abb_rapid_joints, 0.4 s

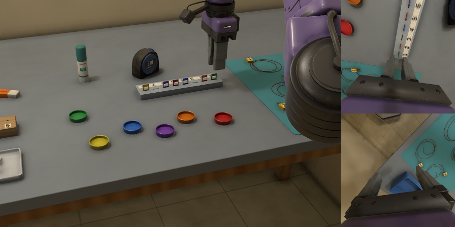R joints 112 -2 61 54 96 97 -162, 587 16 140, 0 0 -100, 0 100 0, 94. L joints 122 10 -28 66 41 -70 -70, 579 473 64, 0 0 -100, 82 58 0, 22. Torso joints 632. Camera -418 294 537, 82 24 -52, 28 -96 0
T_ROB_R: MoveAbsJ [112.1,-1.5,61.1,54.4,95.7,97.4,-162.3], vmax, fine, tool0;
T_ROB_R: g_MoveTo 94.0;
T_ROB_L: MoveAbsJ [122.4,9.9,-27.8,65.8,40.6,-70.2,-70.0], vmax, fine, tool0;
T_ROB_L: g_MoveTo 22.0;
Set_torso [631.9];

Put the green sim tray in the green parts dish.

T_ROB_R: MoveAbsJ [112.1,-1.6,61.0,54.3,95.7,97.5,-162.4], vmax, fine, tool0;
T_ROB_L: MoveAbsJ [120.8,10.4,-27.4,65.1,40.5,-69.0,-70.5], vmax, fine, tool0;
T_ROB_L: g_MoveTo 14.0;
